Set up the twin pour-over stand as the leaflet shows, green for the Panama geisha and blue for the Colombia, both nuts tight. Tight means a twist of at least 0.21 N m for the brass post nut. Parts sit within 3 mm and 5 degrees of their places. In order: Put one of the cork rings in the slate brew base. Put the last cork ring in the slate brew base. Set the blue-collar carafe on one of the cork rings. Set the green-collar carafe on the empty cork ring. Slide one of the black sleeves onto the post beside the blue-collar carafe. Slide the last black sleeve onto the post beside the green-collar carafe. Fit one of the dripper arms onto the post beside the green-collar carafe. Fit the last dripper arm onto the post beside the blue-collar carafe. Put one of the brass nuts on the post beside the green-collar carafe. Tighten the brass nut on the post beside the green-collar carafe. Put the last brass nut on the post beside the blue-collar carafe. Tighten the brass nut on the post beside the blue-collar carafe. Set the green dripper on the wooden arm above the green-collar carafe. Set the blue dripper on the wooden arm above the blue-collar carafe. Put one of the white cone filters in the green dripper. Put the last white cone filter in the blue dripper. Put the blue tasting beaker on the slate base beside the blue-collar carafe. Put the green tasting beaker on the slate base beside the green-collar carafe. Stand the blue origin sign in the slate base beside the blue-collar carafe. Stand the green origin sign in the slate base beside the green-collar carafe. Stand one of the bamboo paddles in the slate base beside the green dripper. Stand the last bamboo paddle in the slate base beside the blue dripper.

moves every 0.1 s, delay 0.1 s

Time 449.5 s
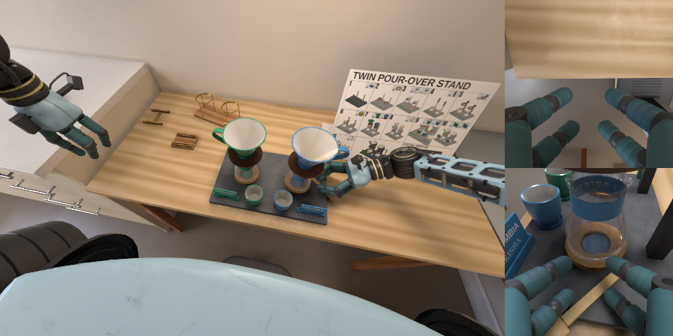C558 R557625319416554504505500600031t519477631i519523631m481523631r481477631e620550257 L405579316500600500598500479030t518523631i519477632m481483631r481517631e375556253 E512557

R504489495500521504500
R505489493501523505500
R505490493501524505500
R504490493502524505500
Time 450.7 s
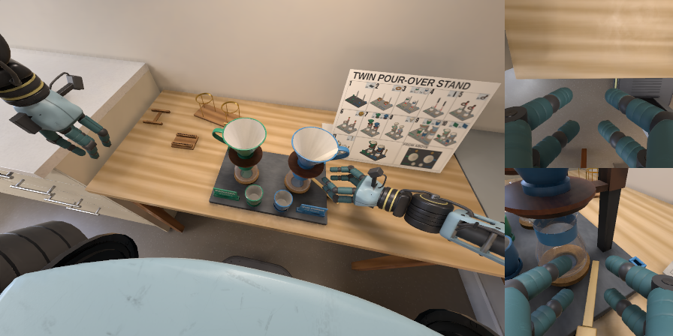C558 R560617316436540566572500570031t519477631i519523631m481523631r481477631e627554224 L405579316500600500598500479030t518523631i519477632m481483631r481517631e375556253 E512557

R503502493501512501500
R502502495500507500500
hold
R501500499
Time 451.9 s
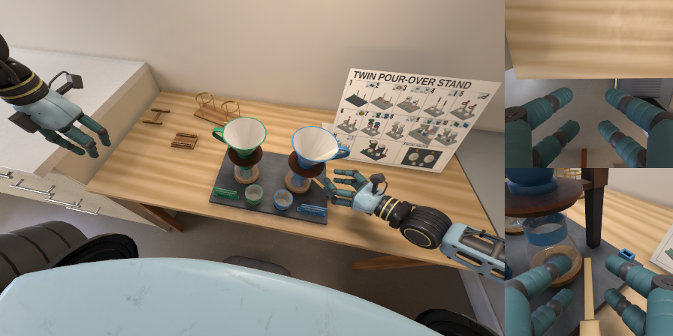C558 R561617315443540572579500562031t519477631i519523631m481523631r481477631e627555220 L405578316500600500598500479030t518523631i519477632m481483631r481517631e375555254 E512557

Re498509492
R498499500501500500500
R497498500502504501500
R499499498502507501500e498503496
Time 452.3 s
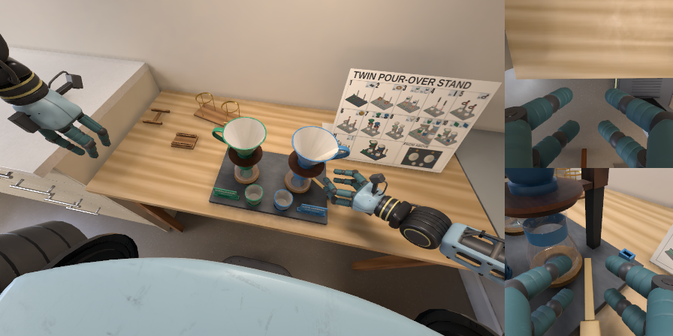C558 R561617315443540572579500562031t519477631i519523631m481523631r481477631e627555220 L405578316500600500598500479030t518523631i519477632m481483631r481517631e375556254 E512557

R501500495502511501500e498505492
R503501494502514501500e495515481
R504502493502518501500e495516482
R507502493500519500500e496512484
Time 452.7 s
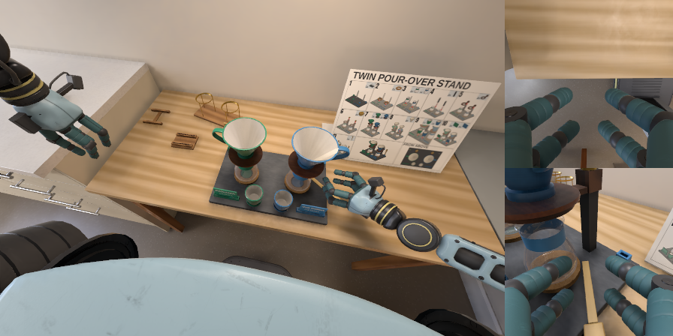C558 R560617314450537579585500553031t519477631i519523631m481523631r481477631e627557218 L405579316500600500598500479030t518523631i519477632m481483631r481517631e375556254 E512557

R510501492494514496500e500494494
R509500492488506494500e505476507
R507498493484498492500
R506498493482495492500
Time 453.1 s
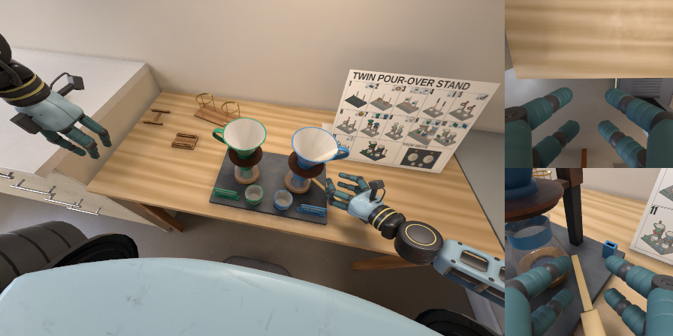C558 R564618313463543582591500541031t519477631i519523631m481523631r481477631e626558215 L405579316500600500598500479030t518523631i519477632m481483631r481517631e375556254 E512557

R505497494481492492500
R506498494481491492500e492422551
R505498494482490491500e482420555
R503499494482489490500
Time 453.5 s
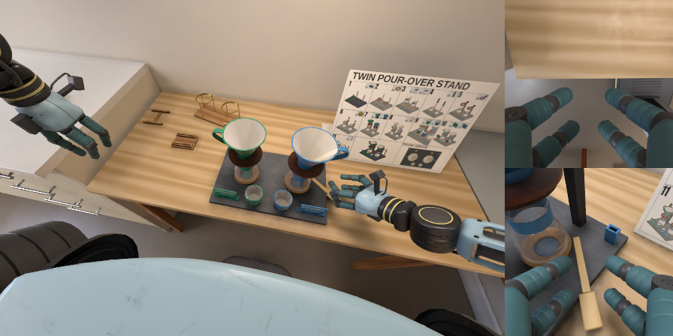C558 R565618311461561569587501548031t519477631i519523631m481523631r481477631e627539226 L405579316500600500598500479030t518523631i519477632m481483631r481517631e375556253 E512557

R503499496482489489500e466434551
R502499498482489489500e461442548
R501500500483488488500
R499500501485488489500e461463539
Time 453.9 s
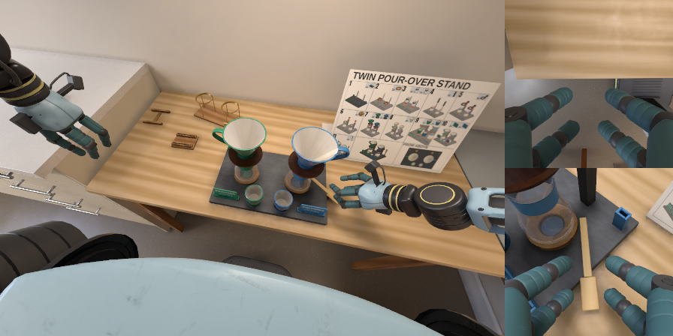C558 R566618309462577551581502558031t519477631i519523631m481523631r481477631e618517242 L405579316500600500598500479030t518523631i519477632m481483631r481517631e375556253 E512557

R498500500e473478525
Re486490513
Re495497504
Re499500501
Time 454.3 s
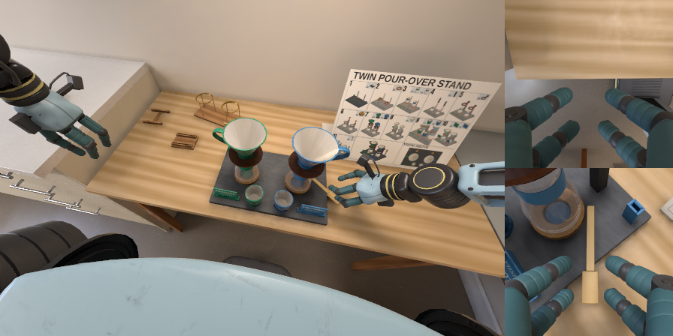C558 R566618309464585539576502565031t519477631i519523631m481523631r481477631e608507251 L405579316500600500598500479030t518523631i519477632m481483631r481517631e375556253 E512557

Re500501501
Re501501500
Re501501500
Re501501500
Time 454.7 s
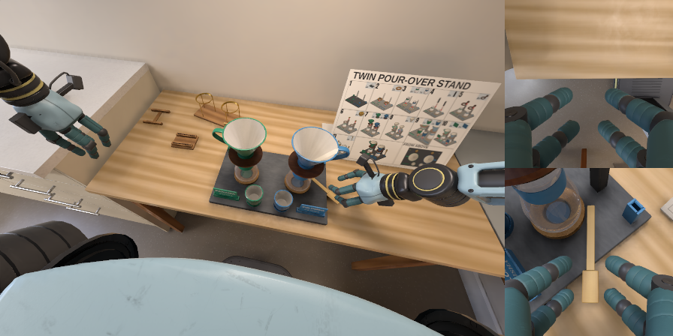C558 R566618309464585539576502565031t519477631i519523631m481523631r481477631e608507252 L405578316500600500598500479030t518523631i519477632m481483631r481517631e375556253 E512557

Re501501500
Re501501500
Re502502499
Re502501499
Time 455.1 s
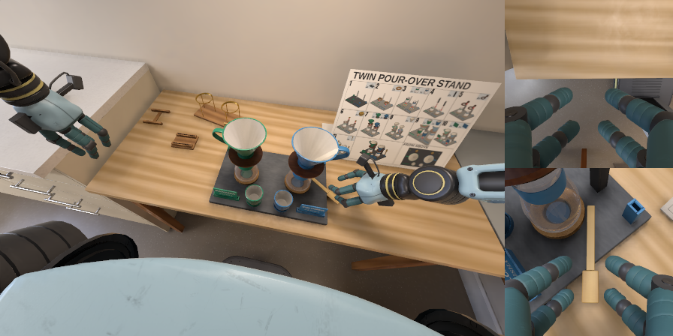C558 R566618309464585539576502565031t519477631i519523631m481523631r481477631e608508251 L405578316500600500598500479030t518523631i519477632m481483631r481517631e375556253 E512557

Re503502498
Re509506494
Re546552462
Re563592439
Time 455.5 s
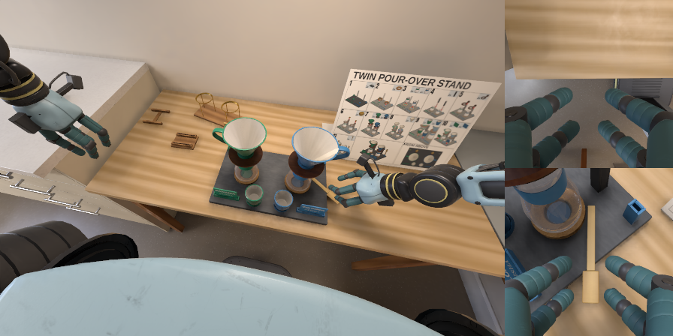C558 R566618309464585539576502565031t519477631i519523631m481523631r481477631e609508251 L405578316500600500598500479030t518523631i519477632m481483631r481517631e375556253 E512557

R504499501501501499500e556596440
hold
hold
hold
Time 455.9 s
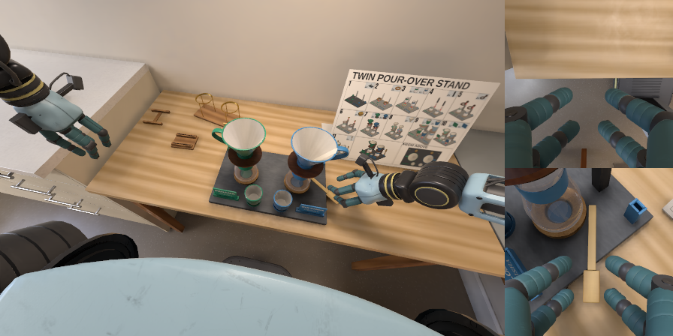C557 R565618309464585539576502566031t519477631i519523631m481523631r481477631e624533236 L405578316500600500598500479030t519523631i519477632m481483631r481517631e374556254 E512557

hold
hold
hold
R503500499
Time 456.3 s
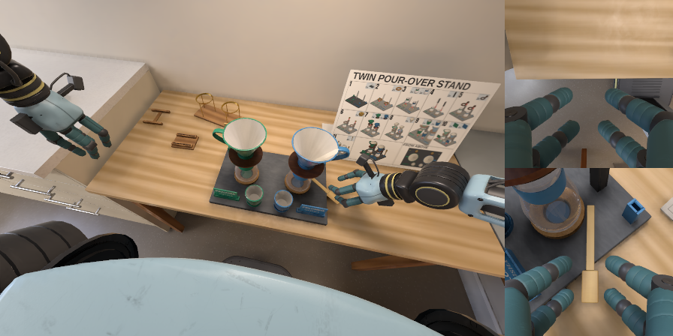C558 R566618309465585539576502565031t519477631i519523631m481523631r481477631e626535234 L405579316500600500598500479030t518523631i519477632m481483631r481517631e375556253 E512557

R506499499500501499500e500499497
R512499498500503498500e500499493
R518498498500505498500e501498488
R523497497501506497500e501500483
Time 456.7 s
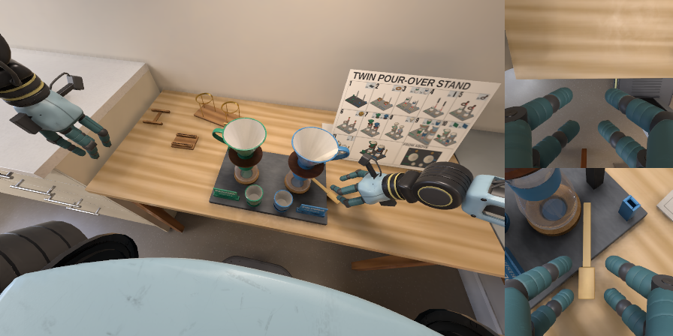C558 R568618309466585539577501564031t519477631i519523631m481523631r481477631e626535233 L405579316500600500598500479030t518523631i519477632m481483631r481517631e375556253 E512557

R526497496501507497500e501502481
R527498495501508497500e501505478
R525498495500509498500e502507477
R522499494500508500500e501512477
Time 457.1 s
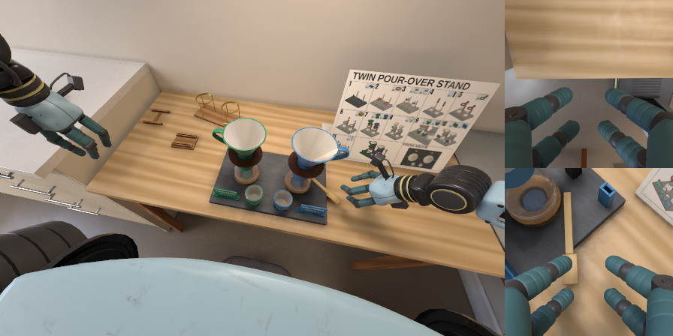C558 R576617308471586542581498558031t519477631i519523631m481523631r481477631e626535227 L405579316500600500598500479030t518523631i519477632m481483631r481517631e375556253 E512557

R516499494500507501500e501516478
R509500495501505502500e501520480
R500501497501504502500e501525486
R493502499501502503500e501528492
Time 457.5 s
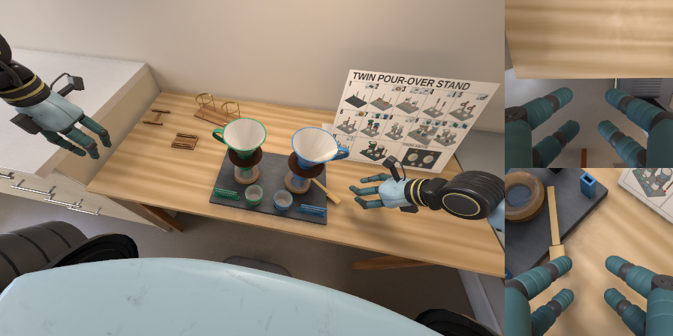C558 R581617307473585545586499552031t519477631i519523631m481523631r481477631e627539220 L405579316500600500598500479030t518523631i519477632m481483631r481517631e375556253 E512557

R486502501500499503500e502527498
R481502503500497503500e501525503
R477501503500495502500e502524508
R476501504501494501500e501522511
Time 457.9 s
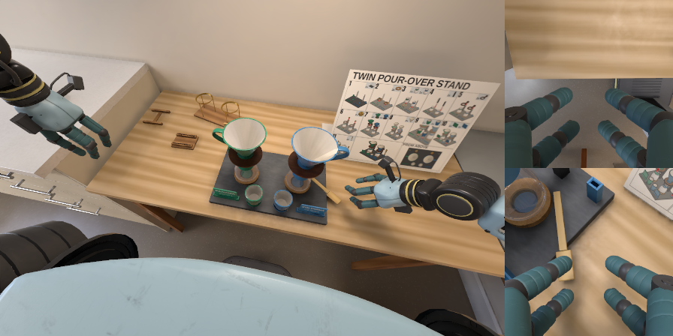C558 R577618308470584545585502552031t519477631i519523631m481523631r481477631e627547218 L405579316500600500598500479030t518523631i519477632m481483631r481517631e375556253 E512557

R476500503501493500500e501518513
R478499503501492499500e501511516
R481499502500493499500e501506515
R485499502500494498500e501503514
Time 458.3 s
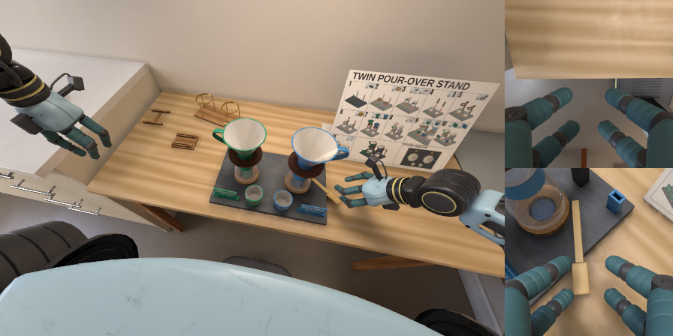C558 R569618309467584543581501559031t519477631i519523631m481523631r481477631e627554223 L405579316500600500598500479030t518523631i519477632m481483631r481517631e375556253 E512557

R489499501500495498500
R492499500
R496499499500497499500
R498500499
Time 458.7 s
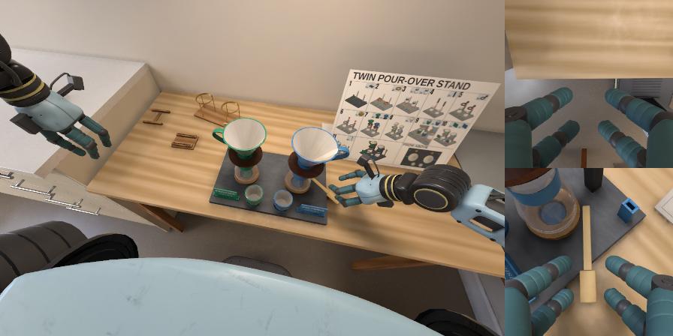C558 R566618309467585541578500563031t519477631i519523631m481523631r481477631e627554225 L405579316500600500598500479030t518523631i519477632m481483631r481517631e375556253 E512557

hold
hold
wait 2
R500507499
R501516499
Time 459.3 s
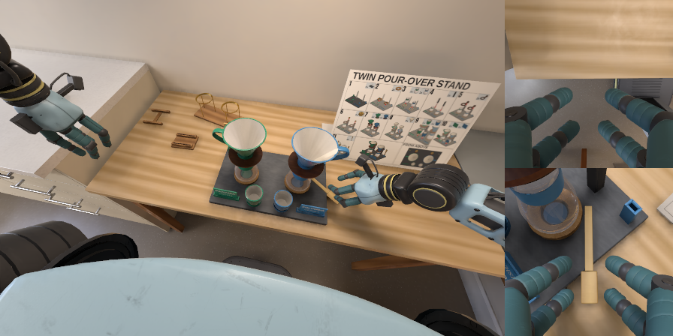C558 R566618309466585541577500564031t519477631i519523631m481523631r481477631e627555226 L405579316500600500598500479030t518523631i519477632m481483631r481517631e375556253 E512557

R501526498
R501531498
R500528499
R500521498
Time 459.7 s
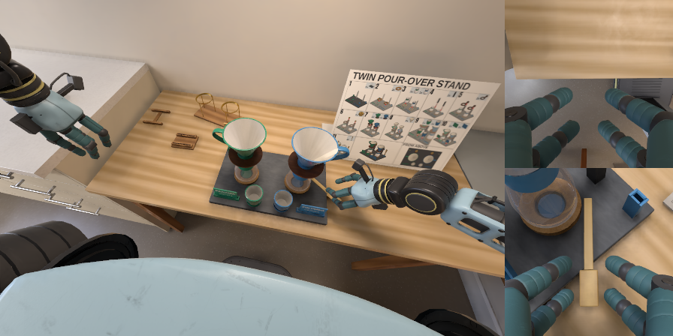C558 R566624309466585541577500564031t519477631i519523631m481523631r481477631e627557227 L405579316500600500598500479030t518523631i519477632m481483631r481517631e375556253 E512557

R500512499
hold
hold
hold
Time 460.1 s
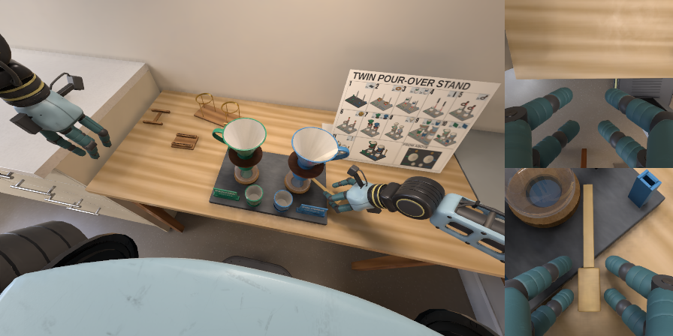C558 R566630309466585541577500564031t519477631i519523631m481523631r481477631e627558228 L405579316500600500598500479030t518523631i519477632m481483631r481517631e375556253 E512557

hold
Rm500499501r500501501
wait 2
Rm500498500r500502500
Rm500497500r500502500
Rr500502500
Rm500497500r500502500
Rm500497499r500502500
Rm500497499r500502500
